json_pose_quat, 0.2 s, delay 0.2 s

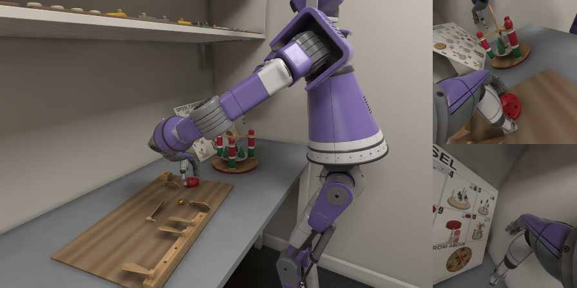R 491 -328 171, 27 -32 -91, 59 -69 42, 96, tips 15 -12 123, 21 106 124, 4 106 125, -13 107 122. L 430 239 37, -17 -3 -98, -16 99 0, 75, tips 15 -1 124, 24 -92 125, 6 -92 125, -10 -41 66. Base. Camera -171 945 501, 52 -79 -33, -84 -54 -4
{"right": {"position": [0.491, -0.328, 0.171], "rotation": [0.203, 0.917, 0.336, 0.072], "gripper": 0.096, "thumb": [0.015, -0.012, 0.123], "index": [0.021, 0.106, 0.124], "middle": [0.004, 0.106, 0.125], "ring": [-0.013, 0.107, 0.122]}, "left": {"position": [0.430, 0.239, 0.037], "rotation": [0.087, 0.080, -0.993, 0.008], "gripper": 0.075, "thumb": [0.015, -0.001, 0.124], "index": [0.024, -0.092, 0.125], "middle": [0.006, -0.092, 0.125], "ring": [-0.010, -0.041, 0.066]}, "base": [0.000, 0.000, 0.000]}

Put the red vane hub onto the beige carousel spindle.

{"right": {"position": [0.491, -0.328, 0.172]}, "left": {"position": [0.431, 0.239, 0.025], "rotation": [0.084, 0.080, -0.993, 0.006], "gripper": 0.074, "thumb": [0.015, -0.003, 0.124], "index": [0.024, -0.090, 0.125], "middle": [0.006, -0.091, 0.125]}}
